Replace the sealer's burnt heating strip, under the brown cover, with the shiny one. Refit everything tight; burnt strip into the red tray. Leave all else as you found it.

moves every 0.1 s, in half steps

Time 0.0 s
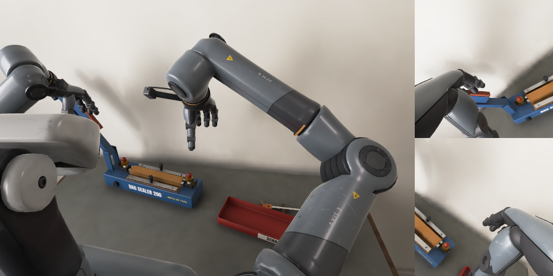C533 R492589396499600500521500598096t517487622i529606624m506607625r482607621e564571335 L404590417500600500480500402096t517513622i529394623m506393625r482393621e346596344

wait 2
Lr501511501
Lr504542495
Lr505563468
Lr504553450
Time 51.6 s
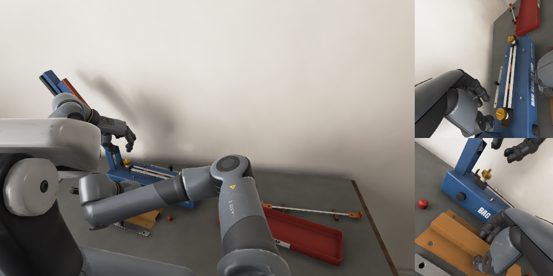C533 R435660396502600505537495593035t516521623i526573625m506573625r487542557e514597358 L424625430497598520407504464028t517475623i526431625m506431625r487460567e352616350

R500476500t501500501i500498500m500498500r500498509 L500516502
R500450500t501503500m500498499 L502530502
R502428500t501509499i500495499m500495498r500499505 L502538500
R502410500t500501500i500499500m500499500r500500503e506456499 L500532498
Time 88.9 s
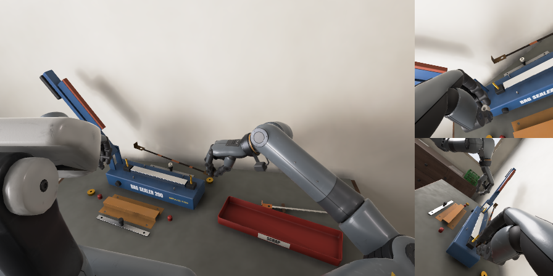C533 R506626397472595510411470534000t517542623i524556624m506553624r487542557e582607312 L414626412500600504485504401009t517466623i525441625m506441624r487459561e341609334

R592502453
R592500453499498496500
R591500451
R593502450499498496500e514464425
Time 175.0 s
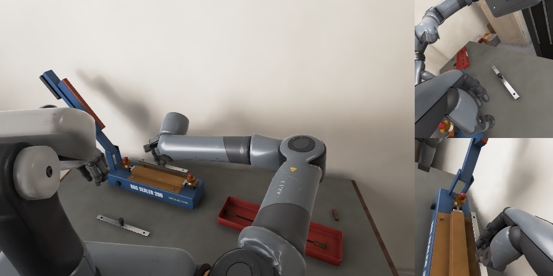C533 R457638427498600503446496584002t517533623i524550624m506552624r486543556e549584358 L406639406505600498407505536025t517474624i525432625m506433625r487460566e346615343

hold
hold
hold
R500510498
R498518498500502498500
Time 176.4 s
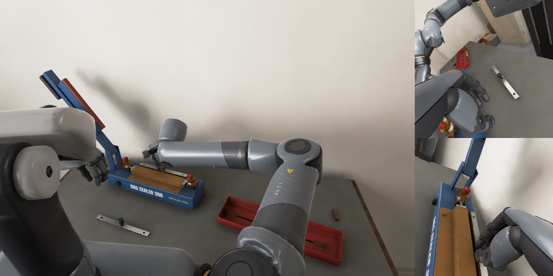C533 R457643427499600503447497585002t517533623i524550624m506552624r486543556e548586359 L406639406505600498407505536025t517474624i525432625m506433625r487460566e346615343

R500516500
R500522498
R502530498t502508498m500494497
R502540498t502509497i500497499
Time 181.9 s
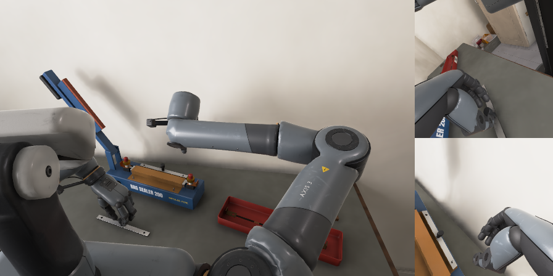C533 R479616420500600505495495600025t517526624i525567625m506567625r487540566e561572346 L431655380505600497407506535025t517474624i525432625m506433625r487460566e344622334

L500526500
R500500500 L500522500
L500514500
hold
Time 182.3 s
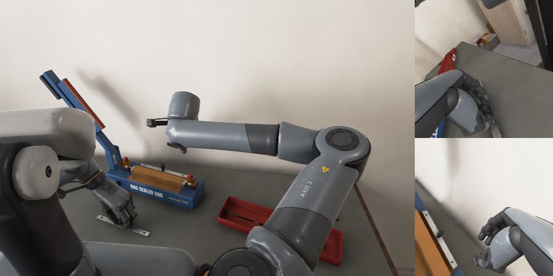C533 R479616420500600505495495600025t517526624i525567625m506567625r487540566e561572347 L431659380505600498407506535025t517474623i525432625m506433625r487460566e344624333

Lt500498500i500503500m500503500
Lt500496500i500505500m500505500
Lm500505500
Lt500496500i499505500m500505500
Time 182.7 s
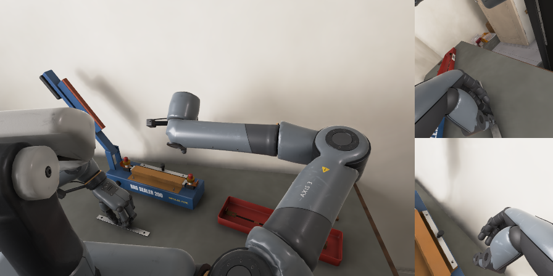C533 R479616420500600505495495600025t517526624i525567625m506567625r487540566e561572347 L431659380505600498407505535020t517473624i525436625m506437625r487460566e344623333

Lt500495500i500505500m500505500
Li499505500m500505500
Lt500494500i499506500m500506500
Lt500493500i499506500m500506500
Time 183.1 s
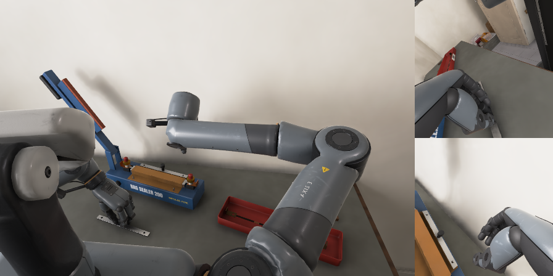C533 R479616420500600505495495600025t517526624i525567625m506567625r487540566e561572347 L431659380504600498407505535014t517472624i525441625m506442625r487460566e344623333

Li500501500m500503500
Lt500491499m500500499
Lt500489499i500500499
Lt500488498
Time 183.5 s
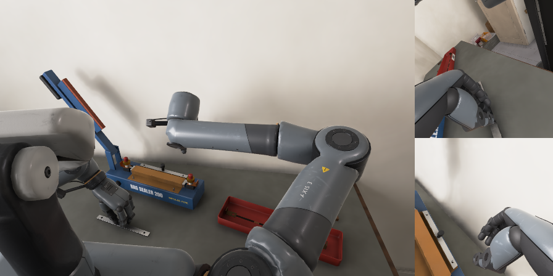C533 R479616420500600505495495600025t517526624i525567625m506567625r487540566e561572347 L431659380504600498407504535012t517470625i525441625m506442625r487460566e344623333

Lt500488498
Lt500492498i500503499m500502499
Lt501489497i500505498m500505498r500500499
Lt501486496i499507498m500507497r500500497
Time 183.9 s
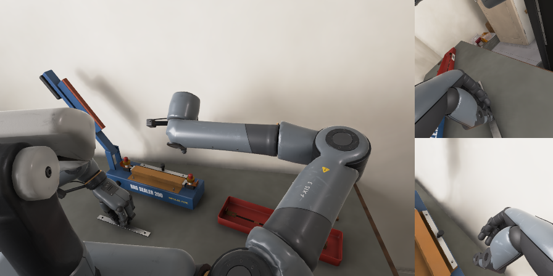C533 R479616420500600505495495600025t517526624i525567625m506567625r487540566e561572347 L431659380504600498407505535006t516465624i525442625m506443625r487460566e344623333

L502506500t502484495i499508498m500507497
L502494500r500500497
L502480502t502487496m500506497r500500497
L512462518i499507497r500500497
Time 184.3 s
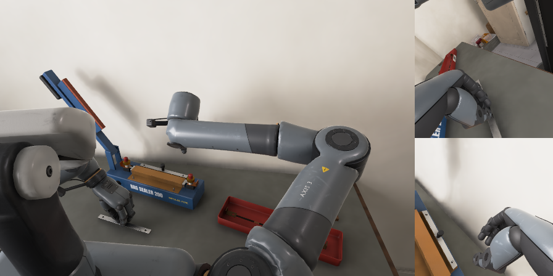C533 R479616420500600505495495600025t517526624i525567625m506567625r487540566e561572346 L432657381505600497407505535001t516461623i524442625m506445624r487460562e344623334

L523452538500500502500t501491497m500504498r500500497
L536450560r500500497
L546452576500500502500
L549452581501500504500t502490497i499507498m500505498r500499498
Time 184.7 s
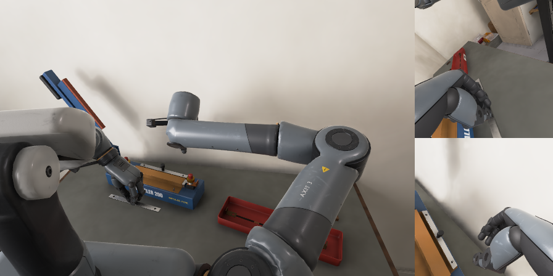C533 R479616420500600505495495600025t517526624i525567625m506567625r487540566e561572347 L439646395503600497407504535001t516461623i524443624m506445624r487460559e353622347

L549454579
L545458572503500503500r500499499
L541462563r500499499
L529472545502500502500
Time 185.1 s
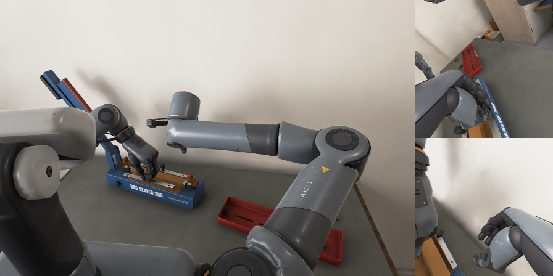C533 R480616420500600505495495600025t517526624i525567625m506567625r487540566e561572347 L448637410501600498407501536001t517462623i524443625m506445624r487459557e367618362

L516484527
L507492513m500504498r500499499
hold
hold
hold
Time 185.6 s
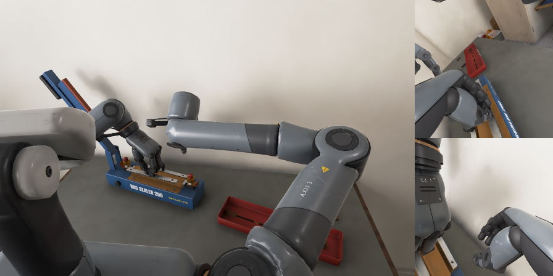C533 R479616420500600505495495600025t517526624i525567625m506567625r487540566e561572347 L450636412500600499407501536001t517462623i524443625m506445624r486458556e370616365

L500510500500500502500
L502518500
L502524500500500502500
L502524498500500502500
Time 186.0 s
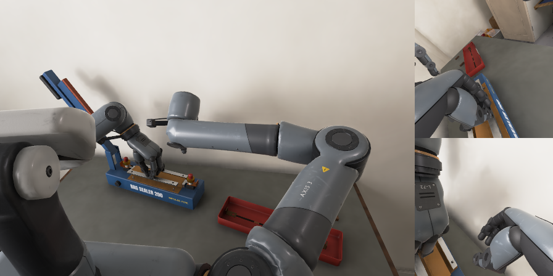C533 R479616420500600505495495600025t517526624i525567625m506567625r487540566e561572347 L450639412499600499407500536001t517462623i524443625m506445624r486457556e370617364

L500518498500500502500
L500512500
L500510500
L500510500
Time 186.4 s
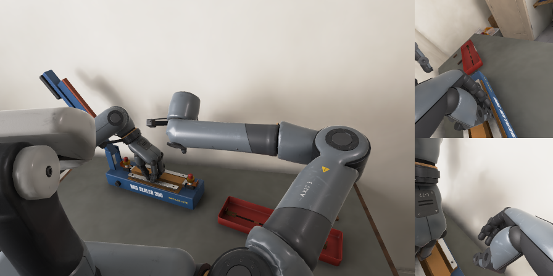C533 R479616420500600505495495600025t517526624i525567625m506567625r487540566e561572347 L450643412498600499407499536001t517462623i524443625m506445624r486457556e370619364

hold
hold
hold
L500506500
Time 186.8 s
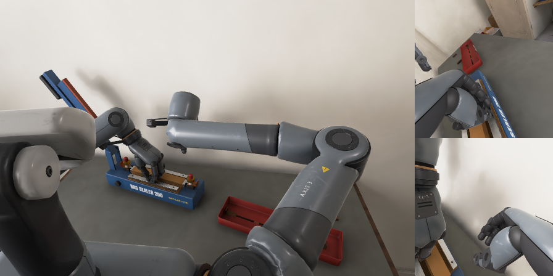C533 R479616420500600505495495600025t517526624i525567625m506567625r487540566e561572347 L450643412498600499407499536001t517462623i524443625m506445624r486457556e370619364

L500516498
L500522498
L500530498
L500538500500500500500
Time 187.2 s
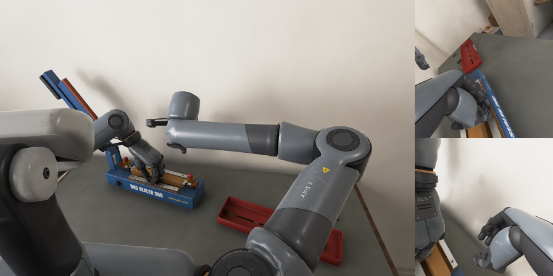C533 R479616420500600506495494600025t517526624i525567625m506567625r487540566e561572347 L450645412499600500406499535001t517462623i524443625m506446624r486457556e370620363

L500542500t501488496m500504498
L500544500
hold
hold
L498532500
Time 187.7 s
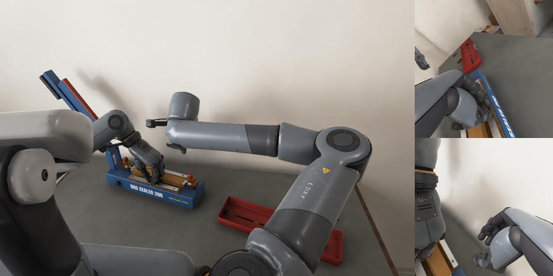C533 R479616419500600506495494600025t517526624i525567625m506567625r487540566e561572347 L450645412499600501406498535001t516462623i524443625m506446624r486457556e370620363

L498522500
L498510500
L498500500t501491497i500504498m500503498e496492501
L500498500t500497499i500502499m500501499
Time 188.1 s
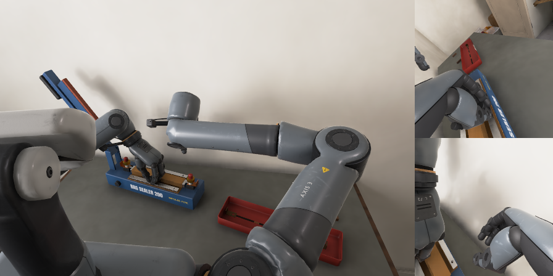C533 R480616420500600505495495600025t517526624i525567625m506567625r487540566e561572346 L450645412498600499406499535001t517461623i524443625m506445624r486457556e370619363

Lt500501500i500499500m500500499
Lt500502500m500499500
Lt500503500i500499500m500498500
Lt500503500i500498500m500498500
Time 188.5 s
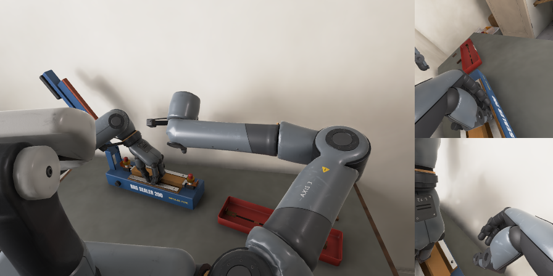C533 R480616420500600505495495600025t517526624i525567625m506567625r487540566e561572346 L450645412499600500407499535006t517464623i525441625m506443624r486457556e370619363

Lt500506500i501494500m500494500r500501502
Lt500507500i501492500m500491500r500501505
Li501494500m500491500r500500506
Li500498500m500496500r500501505
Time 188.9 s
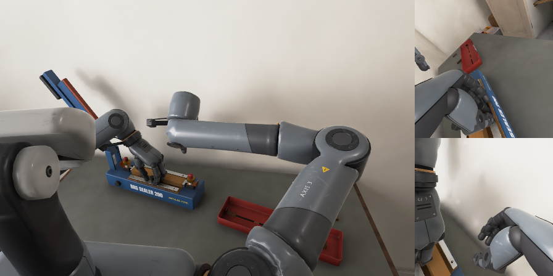C533 R479616420500600505495495600025t517526624i525567625m506567625r487540566e561572346 L450644412499600500407499535021t516471623i525434625m506434624r487458561e370619363

L500498500r500501505
L500488500i500501500m500501500r500501504
L500476500r500501503
L500470498
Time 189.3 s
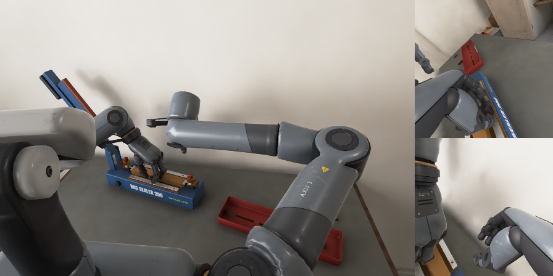C533 R479616420500600505495495600025t517526624i525567625m506567625r487540566e561572347 L450641412499600500407499535021t516472623i525435625m506434624r487460566e370618364

L500472498r500500501
L500482500
hold
hold
hold
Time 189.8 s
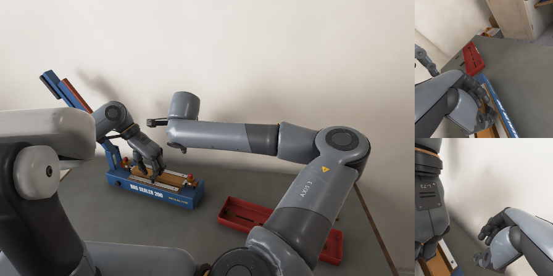C533 R479616420500600505495495600025t517526624i525567625m506567625r487540566e561572347 L450638412499600500406499535021t516472623i525435625m506434624r487460567e370616365

R498494492t500496500i500504500m500504500 L500490498
R498486482t500490500i501510500m500510500 L500478498t500504500i500497500m500497500
R495474468t500488500i501512500m500512500e505482487 L498458490t500509500i501491500m500491500
R492464455e506476482 L495446477t500514500i501486500m500486500
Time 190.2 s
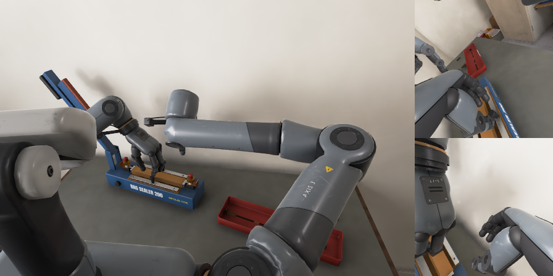C533 R479612416499600506495494600044t517517624i526578625m506578625r487540566e561570345 L450631411499600500406499535031t516477623i526429625m506429624r487460567e370615365

R489454441e507472478 L490448447
R487448433 L485458423500500502500
R488450437 L483468418
R490458447 L488474429
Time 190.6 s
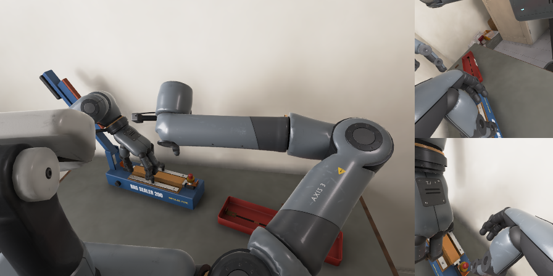C533 R476602402499600506495494600050t517514624i527580625m506580625r487540566e563565340 L447623395498600501406498535049t516486623i527420625m506420624r487460567e363612361

R494472464 L493482450
R498482480 L495490470
R498492492 L497496486
hold
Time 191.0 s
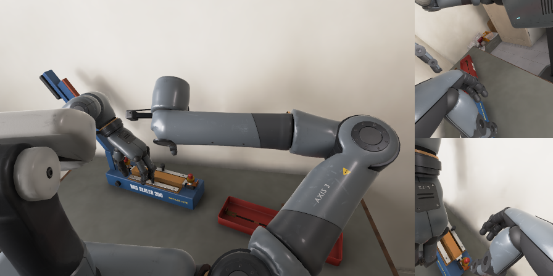C533 R476599398500600506495494600050t517514624i527580625m506580625r487540566e563563338 L447620390498600500406498535050t516486623i527420625m506420624r487460567e360612359

hold
hold
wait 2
R500500498
hold
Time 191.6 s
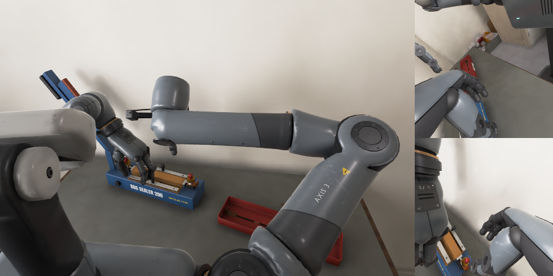C533 R476599398500600505495495600050t517514624i527580625m506580625r487540566e563563339 L447621390498600500407498535050t516486623i527420625m506420624r487460567e360612359

hold
hold
hold
hold
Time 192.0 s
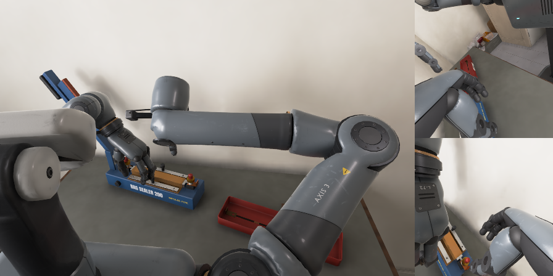C533 R476599398500600505495495600050t517514624i527580625m506580625r487540566e563563339 L447621390498600500407498535050t516486623i527420625m506420624r487460567e360612359

hold
hold
hold
hold
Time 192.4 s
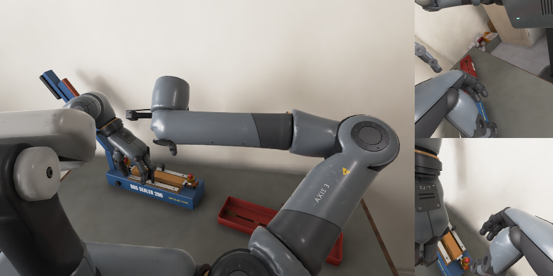C533 R476599398500600505495495600050t517514624i527580625m506580625r487540566e563563339 L447621390498600500407498535050t516486623i527420625m506420624r487460567e360612359

done
